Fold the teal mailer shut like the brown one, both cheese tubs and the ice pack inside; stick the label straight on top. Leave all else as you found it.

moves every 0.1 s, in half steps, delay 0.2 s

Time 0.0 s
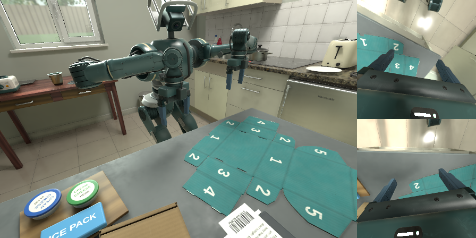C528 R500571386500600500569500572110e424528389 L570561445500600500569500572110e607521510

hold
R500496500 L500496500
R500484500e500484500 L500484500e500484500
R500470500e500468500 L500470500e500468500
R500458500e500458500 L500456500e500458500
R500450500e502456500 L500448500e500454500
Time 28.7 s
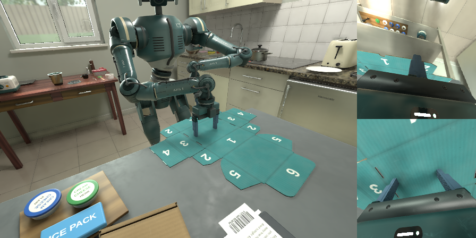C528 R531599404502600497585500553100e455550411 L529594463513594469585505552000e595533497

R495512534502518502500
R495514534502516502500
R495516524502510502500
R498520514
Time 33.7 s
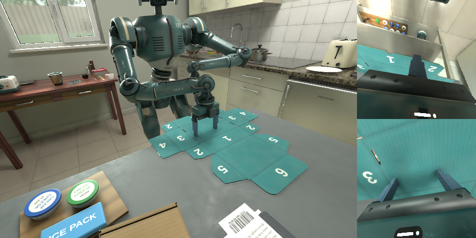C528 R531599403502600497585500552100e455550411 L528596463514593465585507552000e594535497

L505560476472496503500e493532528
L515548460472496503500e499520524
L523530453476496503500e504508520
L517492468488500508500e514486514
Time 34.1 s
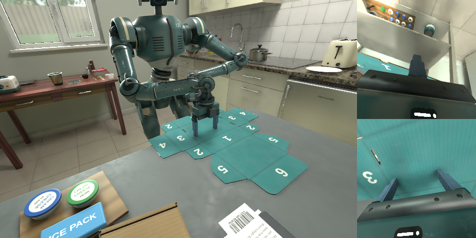C528 R531599403502600497585500552100e455550411 L529609458513584447583520552000e593542503

L504452490500502514500e526464513
L502434496506504516500e532450513
L504434492508504516500e534444513
L510434482508506518500e532436517
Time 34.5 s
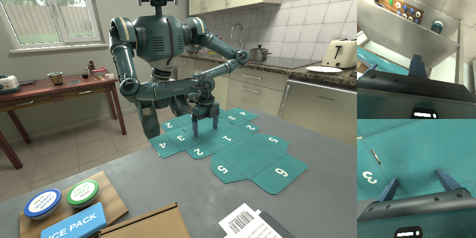C528 R531599403502600497585500552100e455550411 L531602454506583445581529551000e597536506

L517438472510506520500e534430521
L523448465509508522500e527430523
L527456457509510522500
L533468447514510520500
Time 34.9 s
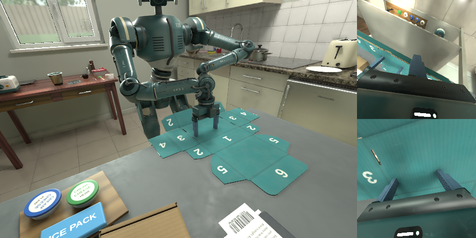C528 R531599403502600497586500551100e455550411 L533590450490586451579537549000e604522510

L535482443518510518500
L537496439520510516500
L537510439520510512500
L533528445514508508500
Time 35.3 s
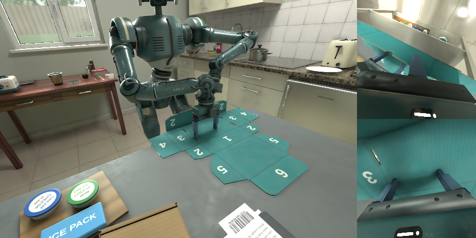C528 R531599403502600496586500551100e455550411 L540586439475589463577542548000e605511508

L527540455508504506500e489508468
L517532474
L508516488
L498494510500500498500
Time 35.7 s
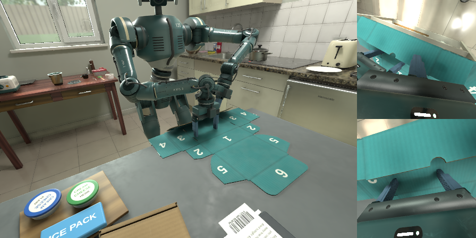C528 R531599403503600496586500551100e455550411 L545590432468590471577542548000e604510503

L487472538
L479464560
R496518498 L476462565
R498504500 L491448550e511472542
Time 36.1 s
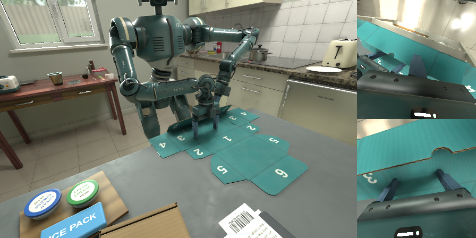C528 R531599403502600496586500551100e455550411 L542585439469590471577542548000e605508508

R498486506498498498500 L511438528500498502540e511464544
R497470536494498496500 L548446505492494510540
R496462568492498494500 L578460486484490520540
R496476590492498496500 L597470474479488524540
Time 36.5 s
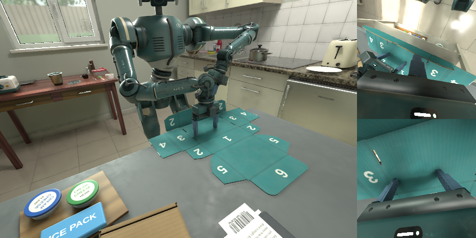C528 R530596406504600495585500552100e454551411 L545574445467589468575545548000e608503520

R496496596492498496500 L599476466477488523540
R496520580492500496500 L595486456477486525540
R495536556494500496500 L589496446477486525540
R497542532 L584506436477486525540
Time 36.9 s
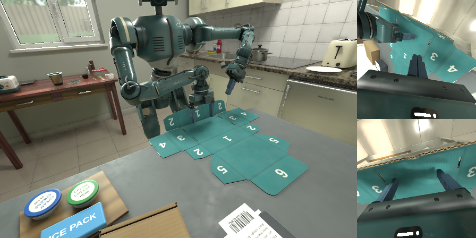C528 R530594425507599488585500552100e453556416 L566568438455575451559566546009e608506535

R498538512498500498500 L578512432477486525540
R500524502 L574516430475486525540
L574518430475486523540
R500504500 L566526430475486523540e481580452
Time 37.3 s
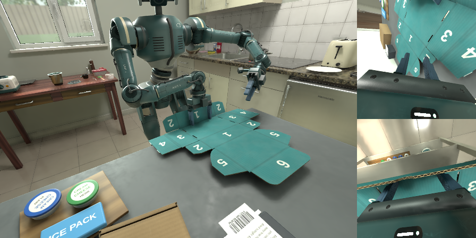C528 R529601429509599486585500553100e452559419 L583570423448555434540583539045e607516531

L554536429475486525540e467600443
L531554437477486525537e451612441
L511564446479486524500e441606443
L499546470488492516500e457566463
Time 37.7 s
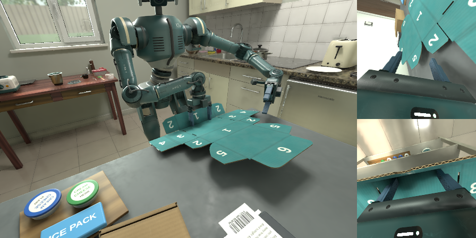C528 R529601429509599486585500553100e452559419 L595578408448532421519595526081e600536519

L496518490
hold
hold
hold
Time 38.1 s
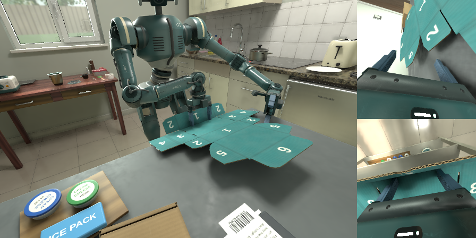C528 R529602429509599486585500553100e452559419 L595584405449524417512597521100e595544514

hold
L498500498
hold
hold
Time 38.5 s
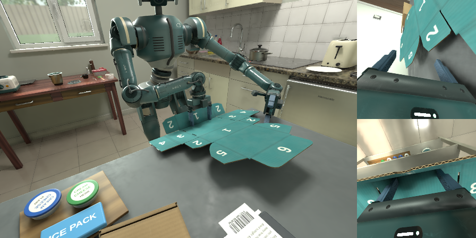C528 R529602429509599486585500553100e452559419 L595584405449524418512597521100e595544514

hold
L485498476
L469498451e477520463
L461500441e469526453
L465504445500500500500e473514451
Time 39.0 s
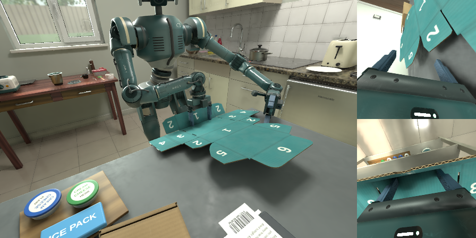C528 R529602430509599486585500553100e452559419 L593583401449524418512597521100e593546510

L465500443e477502447
L463500443e479498447
L463500443500500500500
R500498500 L467500449498502500500
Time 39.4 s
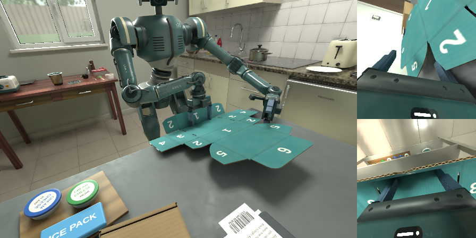C528 R529602430509599486585500553100e452559419 L585584388448524418512597521100e587548499

R502480496 L477494473486502498500
R508462486500500498500 L490488502474500493500
R521454468490500494500e513476478 L496486518466500491500
R533458453478500487500 L498486518468500491500e480534518
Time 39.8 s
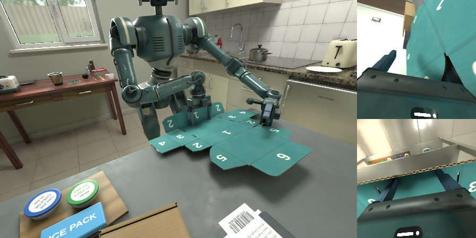C528 R529599429509599486585500553100e453558418 L579583380448519417513598514100e582550494

R537476441472500483500 L498492510480500496500
R537496439472502483500
R527518459476502485500 L500500500
R512532482482500488500
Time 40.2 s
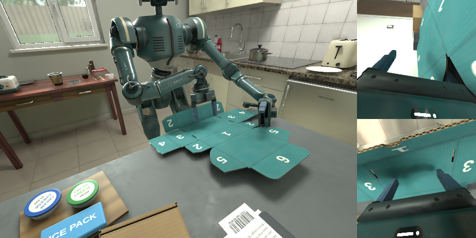C528 R536592418518594471585500552100e455554414 L578580383448505415518598495100e579554496

R502534496
R500528500
R500524500
R500528500500500500500 L500498500498500500500
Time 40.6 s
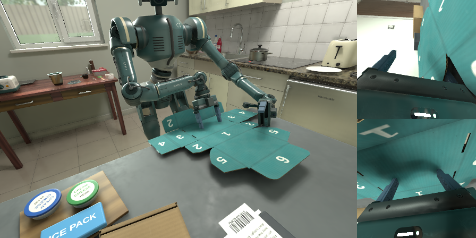C528 R539597414524589461585500552100e453556416 L578580383448505415518598495100e579554496

R500528500 L498486506486498496500
L496472514472496493500
L494470518466496491500e477532523
L494470518466498491494e476530515
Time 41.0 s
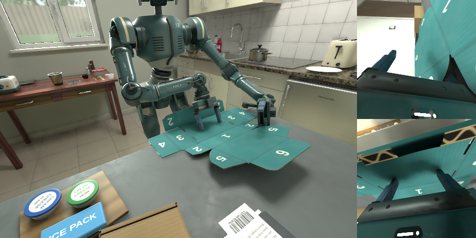C528 R539598414525588459586500552100e453556416 L578578385449500414520597488101e578557499

L491476522468504489500e484518508
L487482528470510485489e492506498
L487488530470514483500e494498492
L487494530472516483491
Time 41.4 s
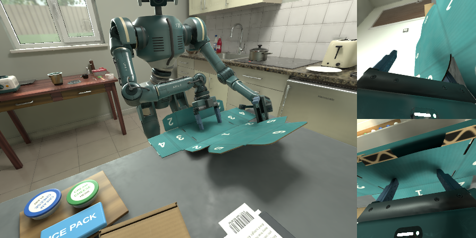C528 R539598414525588459586500552100e453556416 L576572390448482416527589464092e574561501

L487498528476516483500
L485502528480516480491
L485508528483518476500
L485514526487518472490
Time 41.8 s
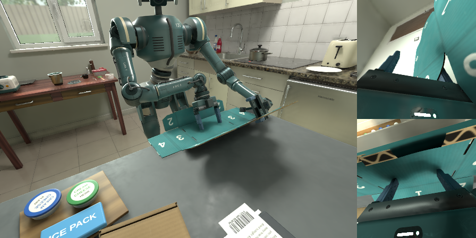C528 R539598414525588459586500552100e453556416 L573570396437474427534576444078e574560498

L487514524487518472500
L487514526489518472489
L487512524489518472500
L487516524489516472490
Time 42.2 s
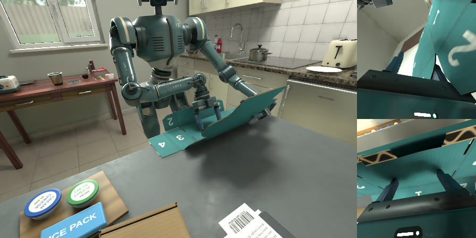C528 R539598414525588459585500552100e453556416 L570572402423481439540560431061e576556496

L488520520491512470500
L490526518493510466491
L490530516493508466500
L490528514493506466491
